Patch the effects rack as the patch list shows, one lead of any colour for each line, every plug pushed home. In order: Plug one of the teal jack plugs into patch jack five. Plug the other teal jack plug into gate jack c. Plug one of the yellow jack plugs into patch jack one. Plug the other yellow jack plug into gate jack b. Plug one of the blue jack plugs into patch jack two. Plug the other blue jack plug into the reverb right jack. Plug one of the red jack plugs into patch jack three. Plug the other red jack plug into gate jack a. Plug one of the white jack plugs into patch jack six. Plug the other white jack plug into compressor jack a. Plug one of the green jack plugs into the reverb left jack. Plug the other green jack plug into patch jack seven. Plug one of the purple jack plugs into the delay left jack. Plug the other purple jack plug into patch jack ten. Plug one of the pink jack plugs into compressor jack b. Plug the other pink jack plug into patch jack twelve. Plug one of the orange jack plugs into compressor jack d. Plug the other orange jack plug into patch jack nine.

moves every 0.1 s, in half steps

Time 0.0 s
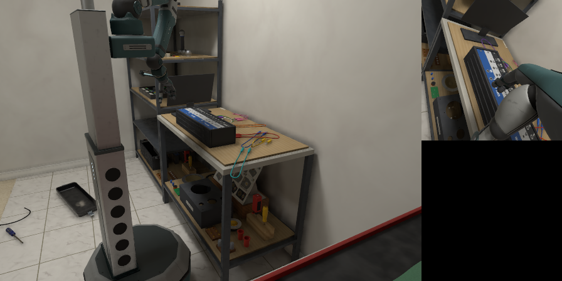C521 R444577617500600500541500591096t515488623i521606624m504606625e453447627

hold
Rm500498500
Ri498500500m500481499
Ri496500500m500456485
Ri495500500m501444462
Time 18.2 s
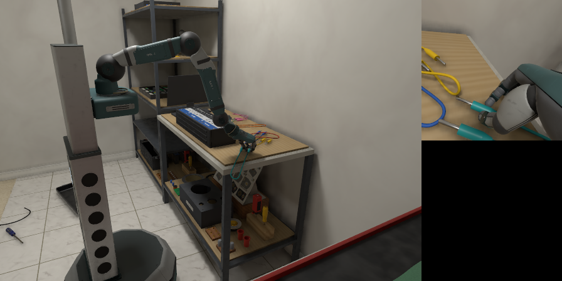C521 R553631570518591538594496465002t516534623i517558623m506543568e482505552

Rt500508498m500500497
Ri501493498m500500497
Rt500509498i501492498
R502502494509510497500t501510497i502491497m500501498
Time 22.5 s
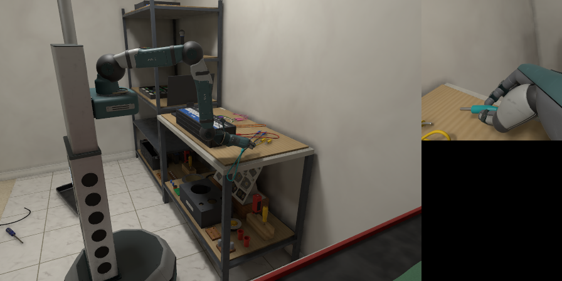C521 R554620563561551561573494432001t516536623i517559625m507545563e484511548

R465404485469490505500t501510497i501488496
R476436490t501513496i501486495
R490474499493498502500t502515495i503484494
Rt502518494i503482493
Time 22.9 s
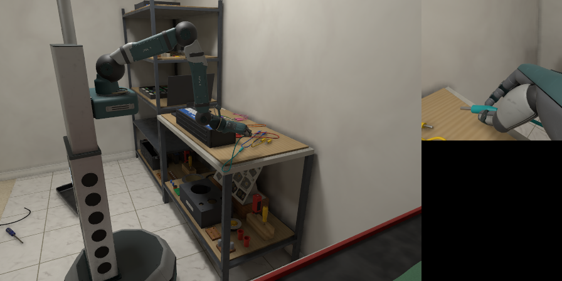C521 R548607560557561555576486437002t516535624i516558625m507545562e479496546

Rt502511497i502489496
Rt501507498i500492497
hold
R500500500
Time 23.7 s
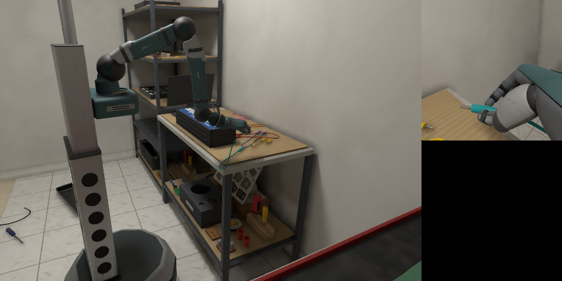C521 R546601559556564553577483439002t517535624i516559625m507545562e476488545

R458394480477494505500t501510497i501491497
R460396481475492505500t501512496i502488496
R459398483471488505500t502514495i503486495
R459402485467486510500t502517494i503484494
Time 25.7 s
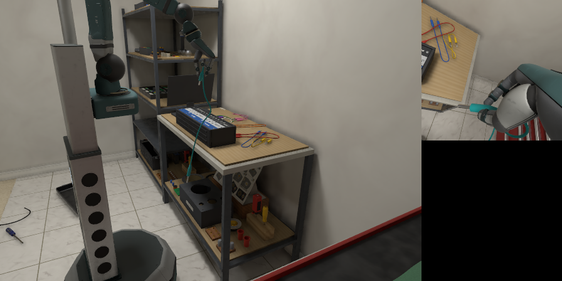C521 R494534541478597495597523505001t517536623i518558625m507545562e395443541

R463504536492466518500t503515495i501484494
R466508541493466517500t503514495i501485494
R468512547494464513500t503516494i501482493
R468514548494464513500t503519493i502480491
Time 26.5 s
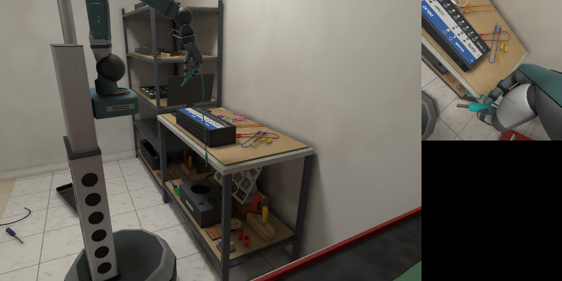C521 R479538557469590470577543547001t519536623i519558625m507545562e396443540

R470520553496462507500
R472522556497462503500
R473522558497462501500
R476524562499462497500
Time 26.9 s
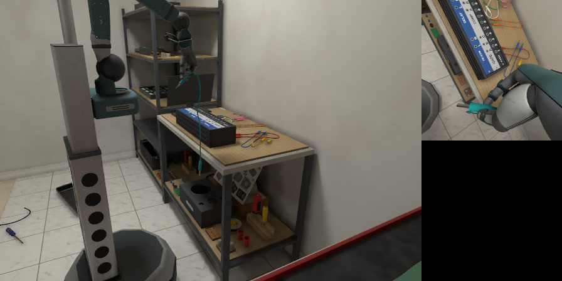C521 R474542567476588459561546565001t519536623i519558625m507545562e397443540

R479528565500462494500
R480532567501464492500
R484534570504464489500
R484536575504464487500
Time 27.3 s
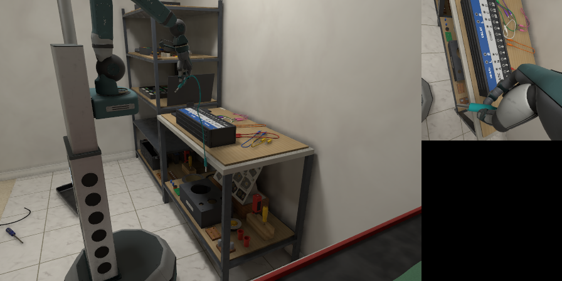C521 R471548578489589455546544577001t519536623i519558625m507545562e400443541

R484538577507464485500
R485538579507466483500
R484540581509466484500
R488542584509466484500
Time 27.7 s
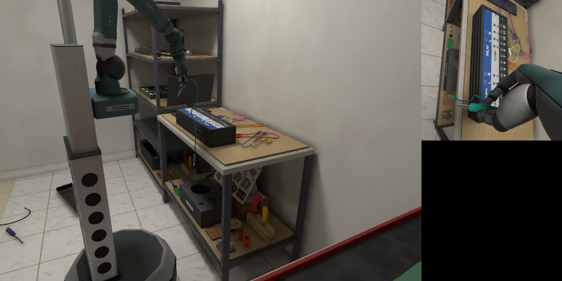C521 R469556593510591459529537588001t519536623i519558625m507545562e405443545

R491546587510466482500
R502550591512470481500t503519493i500479491
R519552592514476482500
R537550588514484482500
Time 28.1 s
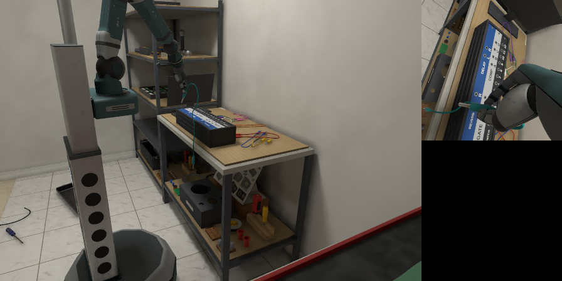C521 R471566613531590470511528596001t520536624i516558625m507545562e414446556

R551548582516492484500i503481491
R561544572516498484500
R565542567515498486500
R566542563513500485500
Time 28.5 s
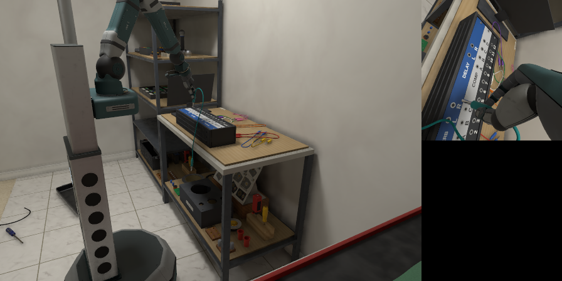C521 R483576629541589480509518598000t522536624i516558624m507545562e426453570

R564542563515500486500t498518493
R563540558513500487500
R562540556513500487500
R559542546509502490500t497518493
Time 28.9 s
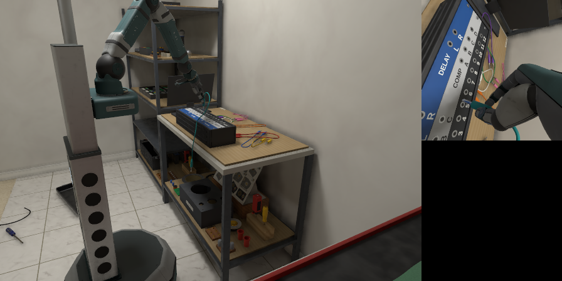C521 R494583640548587487509510599000t523536624i516558624m507545562e436462581

R552544534
R538532519
Rt496518493
R504500501
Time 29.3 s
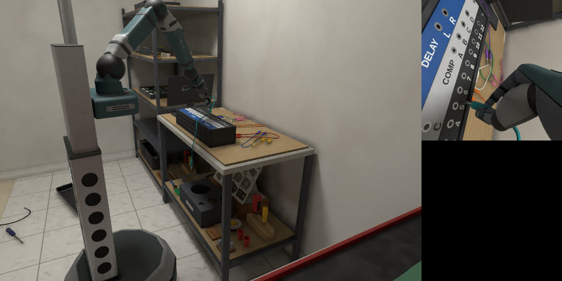C521 R503591646551586488511507599000t522536624i516558624m507545562e442469586

R500498500t495511496i502488495
Rt494505498i501492497
hold
hold
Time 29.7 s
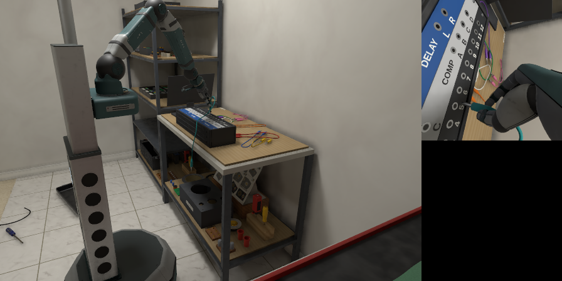C521 R503591646551585489511507599002t518534624i516558624m507545562e442469586

Rt498508498
R500500500500500500500
hold
hold
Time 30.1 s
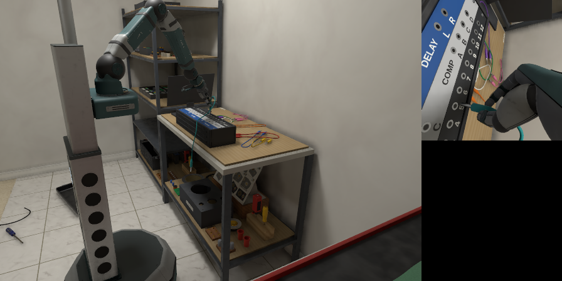C521 R503591646551585489511507599003t517534624i516558624m507545562e442469586

hold
hold
hold
hold
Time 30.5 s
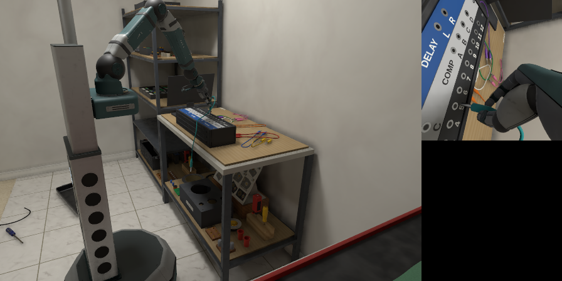C521 R503591646551585489511507599003t517534624i516558624m507545562e442469586

hold
R502512501495492496500
R506524502488486492500
R506528502490488493500
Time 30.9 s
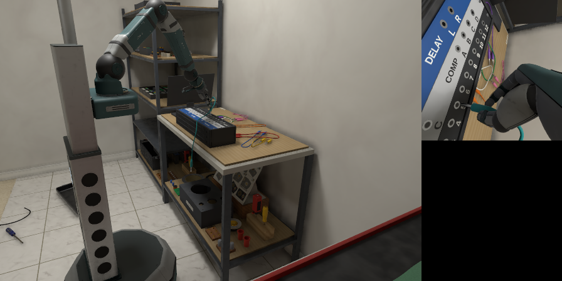C521 R504593646553584488506510599003t517534624i516558624m507545562e443471587

R502520501
R499516497
R499512497500500500500
R500508500
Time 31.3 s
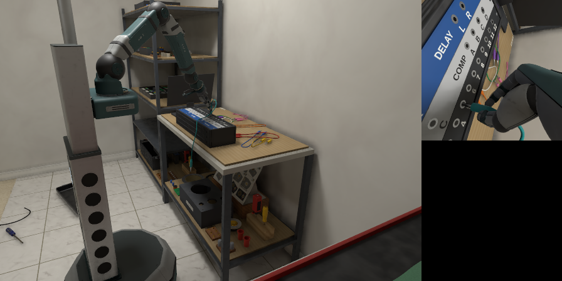C521 R504597646555583488504512599003t517534624i516558624m507545562e445473589

hold
hold
hold
R500502500t500511497i502491497m500500501
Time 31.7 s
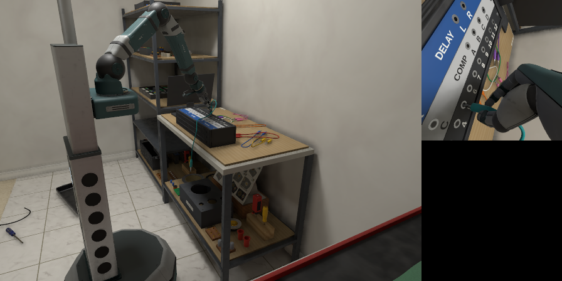C521 R504597646555583488504512599003t517534624i516558624m507545562e445474589

R501504498t501518494i503484494
R501508498t501519493i503483493
R501512496t501520492i504478490
R501516498t502524490i505474488
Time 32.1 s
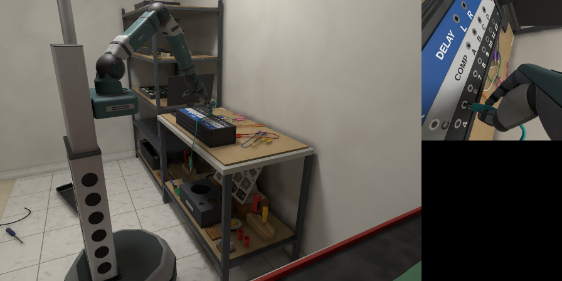C521 R504598646555583488504511599001t517536624i516558624m507545563e445474589

R503520499t502528487i506471485
R503522497t503532484i507468482
R503526497t505536480i508465479
R503522499t505540476i509462475
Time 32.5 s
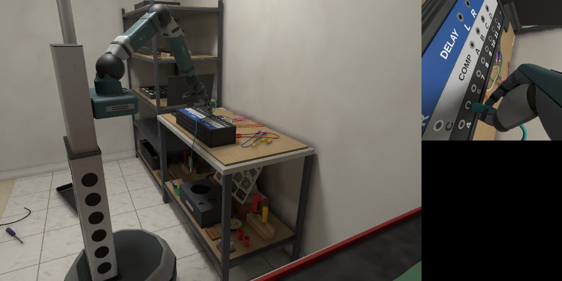C521 R504600646555582488504511599000t517536624i516557624m507545563e446476590

R503528499i509462476
Rt504540476i508463476
R504522499
hold
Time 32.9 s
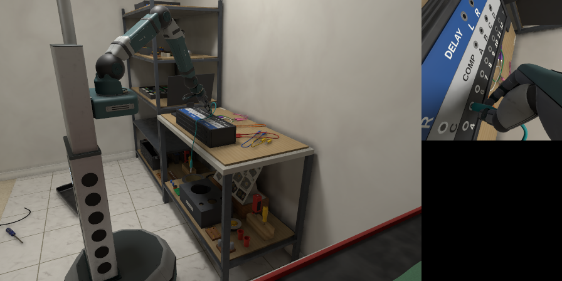C521 R504602646555582488504511599000t517536623i516557624m507545563e447477591

hold
hold
R504516499
R504522499
R504526499
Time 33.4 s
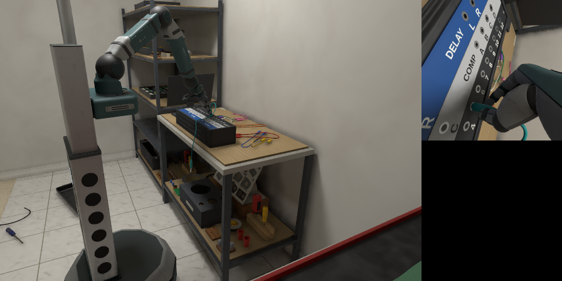C521 R504602646555582488504511599000t517536623i516557624m507545563e447477591

R507524498
hold
hold
R504516499
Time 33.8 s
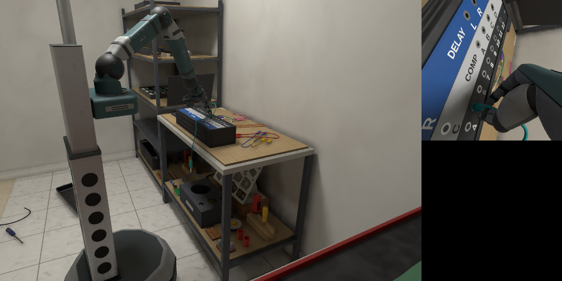C521 R504603646556582488504511599000t517536623i516557624m507545563e447478591

R504510499
R502502501
R502498501
R502498501
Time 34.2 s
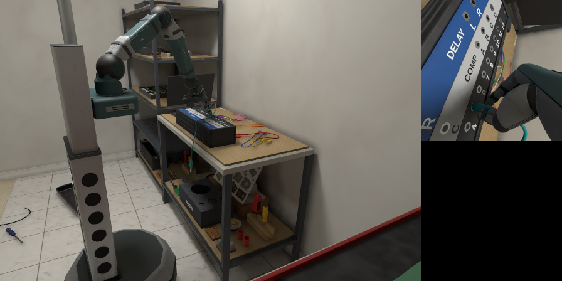C521 R504603646555583488504512599000t518536623i516557624m507545563e447477591

hold
Rt503538479i508465479m500500499
Rt502532484i506470484m500501498
Rt501525489i505476489
Rt500523491i504479491
Rt500519493i503482493
R500500500t500507498i501494498
Rt500499500i500501500
Rt500498500i500503500
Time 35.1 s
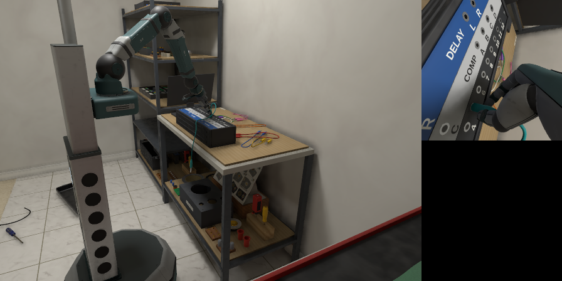C521 R503602646555583488504512599003t518534624i516558624m507546561e447477591

Rt500497499i500504500
hold
Ri500501500m500500501
Rt500497500m500499503
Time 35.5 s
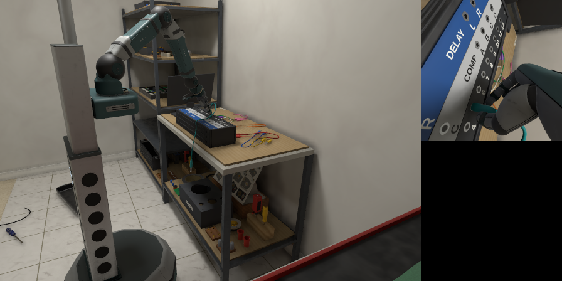C521 R503602646555583488504512599008t518531623i516562624m507546561e447477591

Rt499497501i500501501m500499505
Rt498498501i499502501m500497506
Rt498499501i499502501m500499505
hold
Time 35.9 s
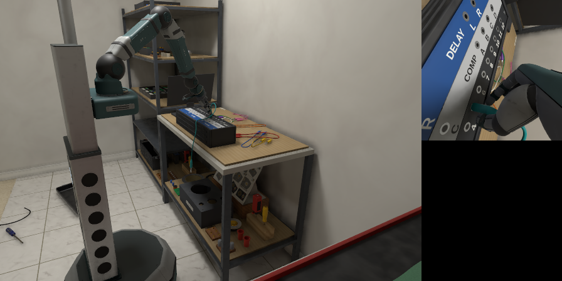C521 R503602646555583488504512599010t516529624i515564625m507543567e447477591

Ri500501500m499500502
R500496500m499500502
R493470502
R486440504500498500500m500500502
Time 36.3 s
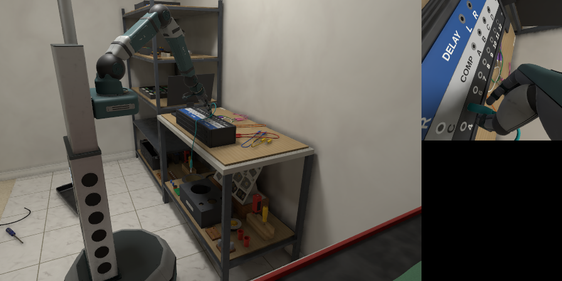C521 R503599646555583488504512599011t516529624i515565625m506543570e446476590

R476416503500496500500m500500502
R467412504500494500500t500499500i500501500m500500502
R444436511500490500500m500500502
R420464514500486500500m500500502
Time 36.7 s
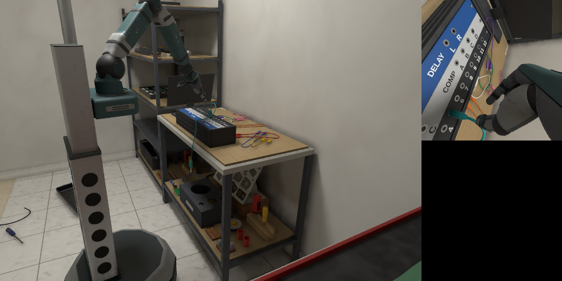C521 R496584647556583491499511599012t516528624i515566626m506543572e437464584

R411482497500486500500m500500502
R412488472500488500500
R430504436499494497500
R449524410
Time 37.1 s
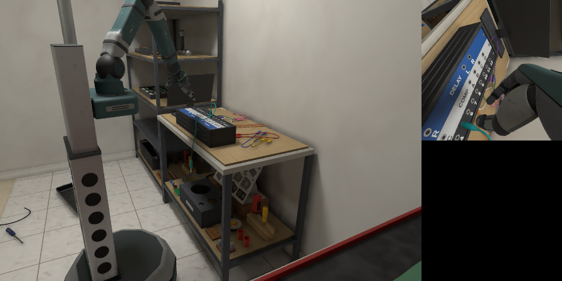C521 R478583639557582495491512599012t516528624i515566626m506543574e428458580

R463556406499504497500
R469582414498506499500
R473598420498506499500
R474600422498506499500
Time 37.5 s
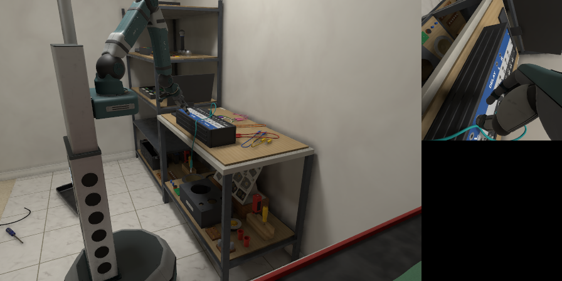C521 R471599622558581493495512599012t516528624i515566626m506543574e434462583

R475602427499506497500
R477606434
R480606445501504498500
R484604453500504500500
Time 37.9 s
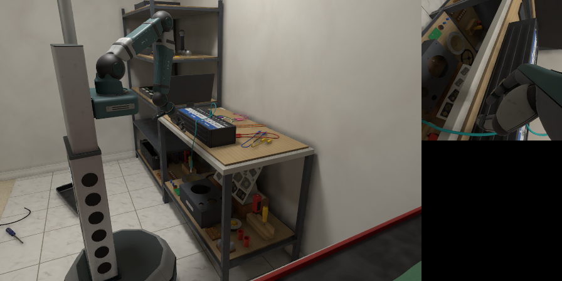C521 R467618610559580491498512599012t516528624i515566626m506543574e447482595

R486602458500504500500
R487598462
R488592471500502500500
R492588480500502500500
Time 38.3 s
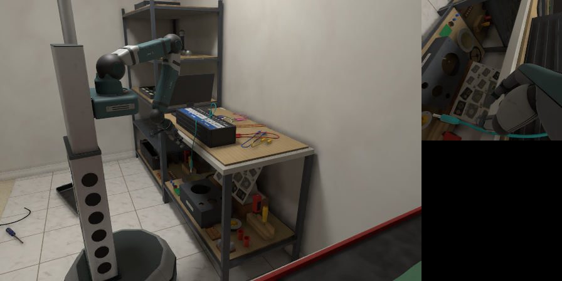C521 R464641602559580489501513599012t516528624i515566626m506543574e456507601

R497584491
R499574496
R500544500
R498516499
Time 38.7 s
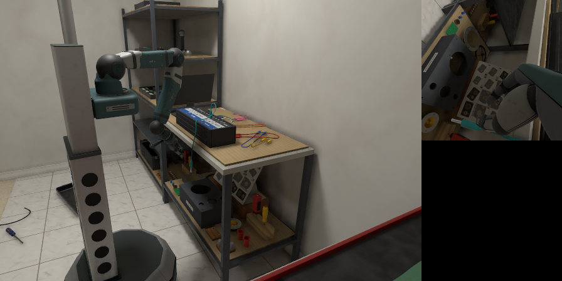C521 R464653601559580489501513599012t516528624i515566626m506543574e459523603

hold
hold
R520516498501504498500
R538530491501510498500
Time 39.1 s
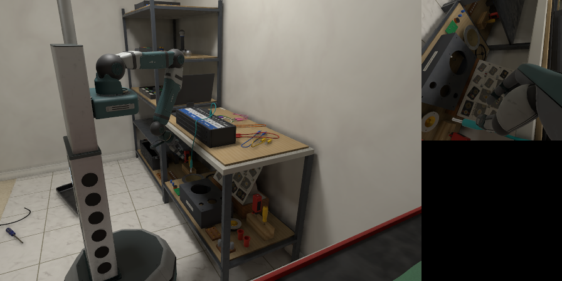C521 R466655601559580488503513599012t516528624i515566626m506543574e459524602

R546536487501512498500
R541532490501510498500
R536528493500508500500
R532524493500508500500
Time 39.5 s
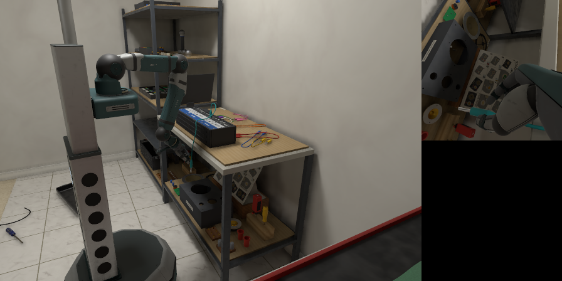C521 R474661599559579484510512599012t516528624i515566626m506543574e464529598

R520514496
R509506497500502500500
hold
hold
R502500501
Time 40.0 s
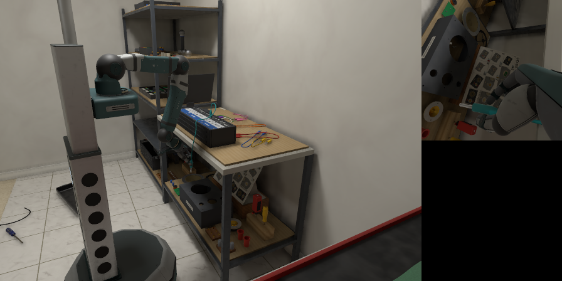C521 R476663598558579483512512598012t516528624i515566626m506543574e466531596

R504500501499500502500
hold
hold
R501500498500500500500
hold
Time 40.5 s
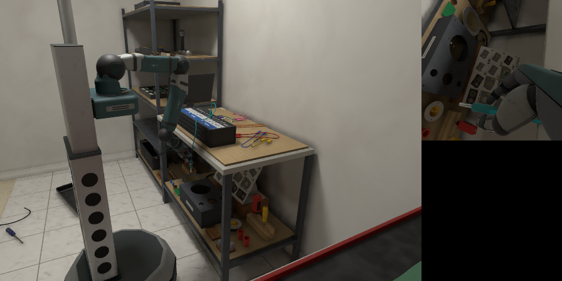C521 R477663598558580482512513598012t516528624i515566626m506543574e466530596

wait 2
Rt500505500i500495500
hold
Ri500494500
Rt499504500i500494500
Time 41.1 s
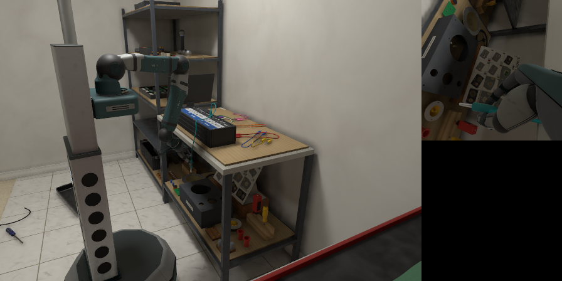C521 R477663598558580482512513598006t516532624i516562626m506543574e466530596

Rt499504500i500494500
Rt500504500i501494500
Rt501506498i501493497
Rt501512496i502487495m500500497
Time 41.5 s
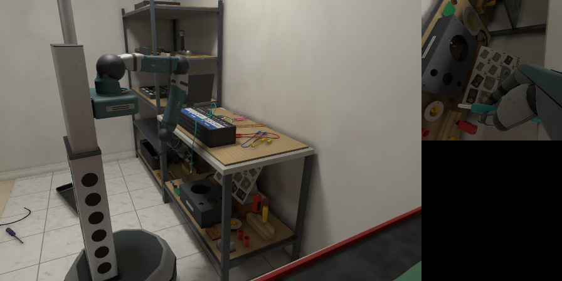C521 R477663598558580482512513598003t515533625i516558626m506543574e466530596

Rt502518493i503483492
Rm500500497
Rt502518493i503483493m500500497
Rm500500497
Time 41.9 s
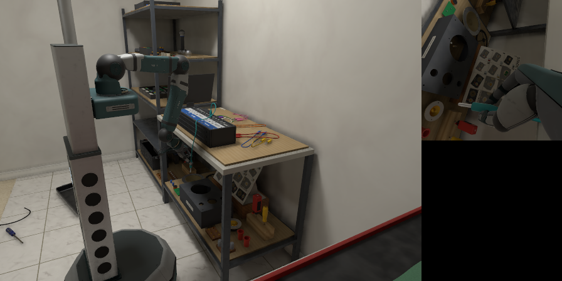C521 R477663598558580482512513598000t515535624i516557625m506543570e466530596

Rt502518493i503482493m500500497
Rt502519494m500500497
Rt502519493i503481492m500500497
R494490498i504480492m500500497
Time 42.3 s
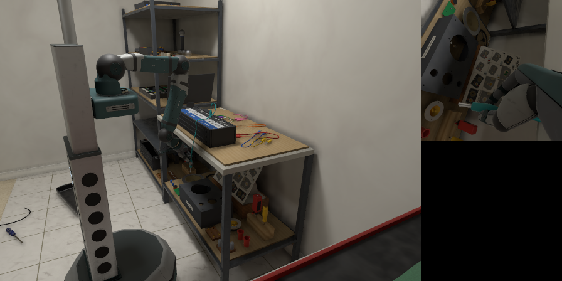C521 R477663598558580482512513598000t515535624i516557625m506544567e466530596

R487476494t502520492m500500497
R482454490i504479491
R478434489503500499500t502521492i498479490m500501498
R480414489504502499500
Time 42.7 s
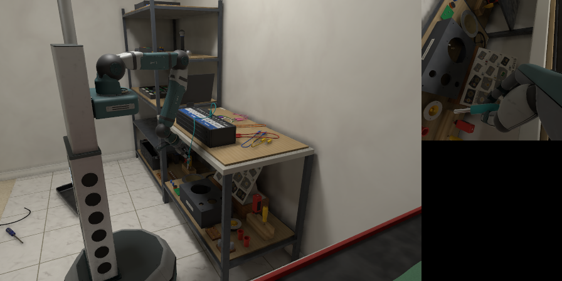C521 R474654597558580483512512599000t512536623i518556625m506544564e465523596

R485402493506504502500t506522492i503478490m500501499
R494396498503504503500i502478490
R502392507500504506500
R506392513495502509500
